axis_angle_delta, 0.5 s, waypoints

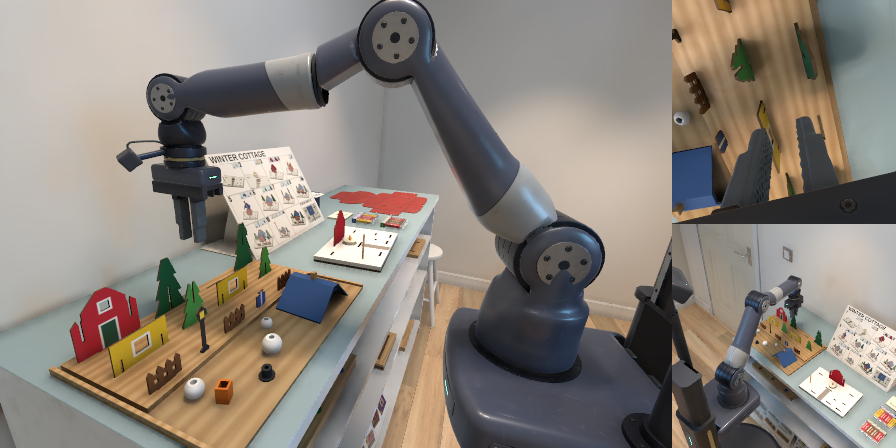R 632 64 158, 1 -1 -100, 99 -11 1, 22. Base. Camera 244 523 356, 25 -92 -30, -96 -27 3

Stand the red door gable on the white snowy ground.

position: 5.4 14.1 -2.1; rotation: 0.32 0.09 -0.94 1.1
base: 0.0 0.0 0.0
